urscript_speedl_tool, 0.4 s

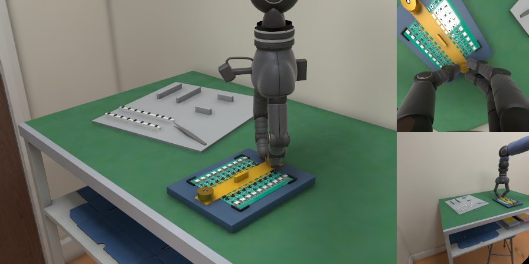R 106 363 711, 0 100 0, 0 0 100, 11, tips 0 -17 176, 15 16 178, -15 16 177. Camera 1189, -2 41 91, 100 5 0

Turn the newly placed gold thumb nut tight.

speedl(in_tool([0.008, 0.002, 0.001, 0.01, 0.01, 1.86]), a=5)
rq_move(255)
set_thumb([0.000, 0.000, 0.000])
set_index([0.000, 0.000, 0.000])
set_middle([0.000, 0.000, 0.000])
